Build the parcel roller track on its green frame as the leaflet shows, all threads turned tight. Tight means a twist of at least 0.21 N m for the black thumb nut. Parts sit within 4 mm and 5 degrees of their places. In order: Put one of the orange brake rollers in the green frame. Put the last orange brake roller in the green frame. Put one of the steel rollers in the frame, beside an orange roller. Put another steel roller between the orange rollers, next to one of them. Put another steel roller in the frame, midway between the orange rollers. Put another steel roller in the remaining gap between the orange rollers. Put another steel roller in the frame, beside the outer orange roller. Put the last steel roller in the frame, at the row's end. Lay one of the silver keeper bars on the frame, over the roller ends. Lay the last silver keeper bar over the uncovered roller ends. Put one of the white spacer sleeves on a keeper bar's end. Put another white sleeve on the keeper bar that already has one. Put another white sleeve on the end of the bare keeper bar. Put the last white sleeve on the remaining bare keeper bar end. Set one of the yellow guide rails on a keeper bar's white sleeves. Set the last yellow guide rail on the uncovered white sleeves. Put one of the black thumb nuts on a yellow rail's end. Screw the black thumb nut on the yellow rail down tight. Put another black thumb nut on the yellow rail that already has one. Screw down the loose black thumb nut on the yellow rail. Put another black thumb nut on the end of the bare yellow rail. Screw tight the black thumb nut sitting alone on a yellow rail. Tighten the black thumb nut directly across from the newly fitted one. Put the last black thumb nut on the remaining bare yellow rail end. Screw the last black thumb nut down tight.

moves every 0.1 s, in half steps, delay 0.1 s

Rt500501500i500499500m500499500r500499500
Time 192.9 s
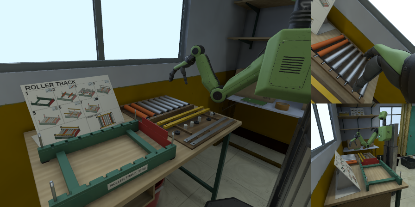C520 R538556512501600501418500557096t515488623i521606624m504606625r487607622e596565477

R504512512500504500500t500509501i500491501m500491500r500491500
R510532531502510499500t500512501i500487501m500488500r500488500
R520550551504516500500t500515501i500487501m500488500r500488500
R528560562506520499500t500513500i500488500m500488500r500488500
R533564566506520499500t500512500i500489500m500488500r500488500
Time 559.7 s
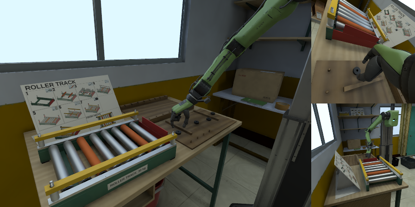C520 R533598435500600500401500486026t515518624i515576626m506544574r490540566e602500470

R500504500
R502514499500502500500
R501524497
R501530497
R501530497500502500500
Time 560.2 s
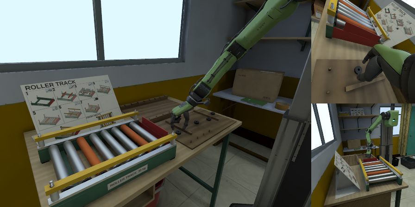C520 R534601435500600500401500487026t515518624i515576626m506544574r490540566e603503468

R499524498
R498518501
R500510500
hold
hold
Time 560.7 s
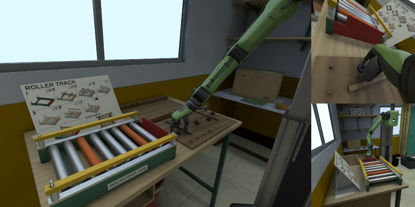C520 R534607435500600500401500488026t515518624i515576626m506544574r490540566e605507464

R500500500500498500500
R503500501
R503500501500498500500
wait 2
Rt500505500i500493500
hold
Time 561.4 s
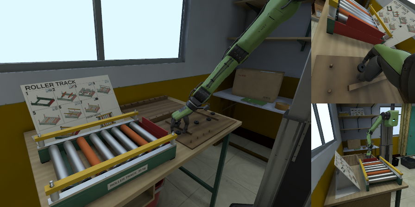C520 R534607435500600500401500487026t515519624i515576626m506544574r490540566e605507464

Rt500505500i500493500
Rt500504500i500493499
Rt500504500i500493499
Rt500504500i501494500
Rt500501500i500499500
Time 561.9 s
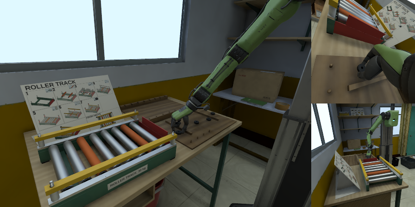C520 R534607435500600500401500487015t515525624i515566625m506544574r490540566e605507464

Rt500506498i501494498m500500499r500500499
Rt501511497i502489496m500500497r500500497
Rt501514496i502487496
Rm500500497r500500497
Rt501514497m500500497r500500497
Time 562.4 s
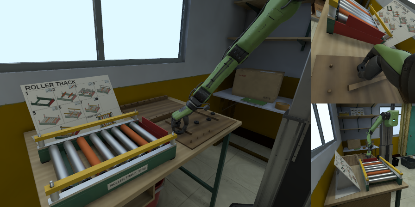C520 R534607435500600500401500487013t515526624i516564625m506544572r490540563e605507464

Ri501487496m500500497
Rm500500497r500500497
hold
R500488500m500500497r500501497
R500470500500498500500
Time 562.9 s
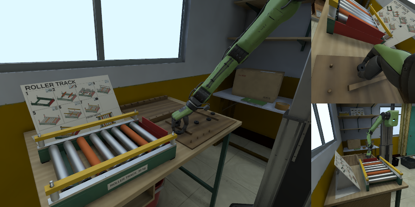C520 R534606435500600500401500487013t515527624i515564625m506544567r490540559e605507464

R494450506m500500497
R483432511501496502500m500500497r500501499
R475418509501496502500
R472412499501496502500
R479410486502494499500m500501499r500501499
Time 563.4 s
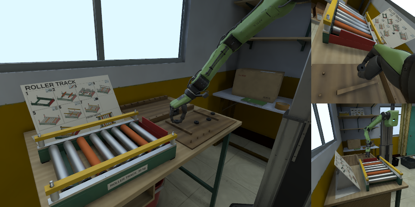C520 R530589437499600501401499484013t515527624i515564625m507544563r490542556e598494474

R490414469500492496500
R504428457499492494500
R516446458500492491500
R517468468501494493500
R510486485
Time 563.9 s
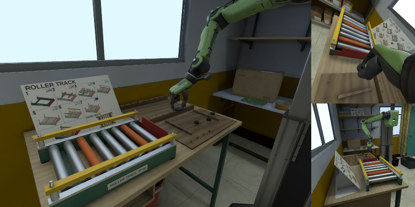C520 R530570428503600501403504477013t515527624i515564625m507545562r490543556e577467477

hold
hold
hold
B502500498
B508500494
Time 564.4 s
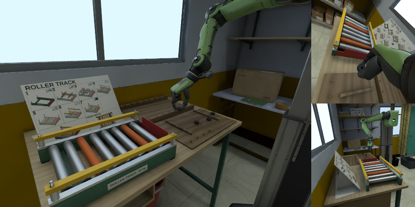C520 R530569427504600501403504477013t515527624i515564625m507545562r490543556e574464476

R499500498 B518500486
B527499475
B536498464
R497502499 B544498459
B551497455
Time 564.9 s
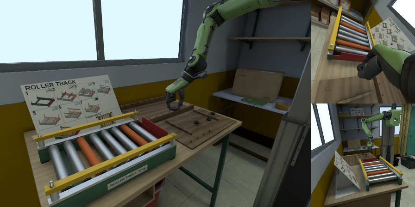C520 R523569425504600501402504482013t515527624i515564625m507545562r490543556e570465472

B557496450
B561496447
B566495447
B568495446
B570495447
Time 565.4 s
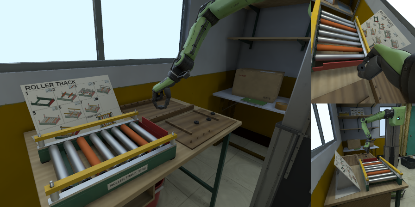C520 R507569429504600500400504500013t515527624i515564625m507545562r490543556e562465467

B568495449
R501500502 B568495450
B565495454
B561496458
B556496463
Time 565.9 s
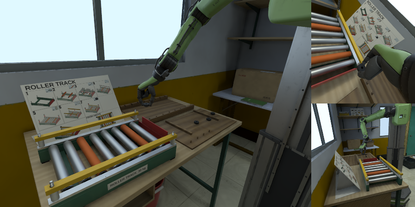C520 R489570437504600499402504520013t515527624i515564625m507545562r490543556e551465462

B549497467
B542497473
R503498501 B534498479
B525498485
R502498499 B515498491
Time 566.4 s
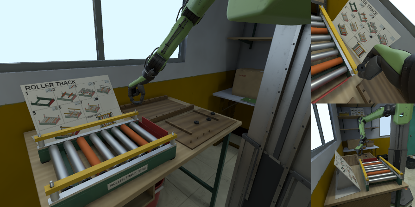C520 R478570442504600499405505531013t515527624i515564625m507545562r490543556e542464460

B507498497
hold
hold
hold
hold
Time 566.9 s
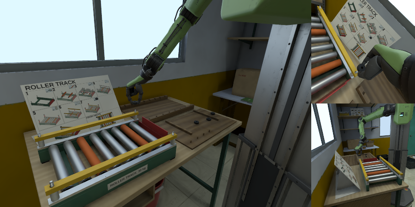C520 R476569442504600499405504532013t515527624i515564625m507545562r490543556e539465460

hold
hold
hold
hold
hold
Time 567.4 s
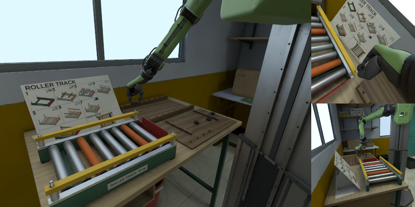C520 R476570442504600499405504532013t515527624i515564625m507545562r490543556e540465460

B500500500
R498502501501500502500
hold
hold
hold
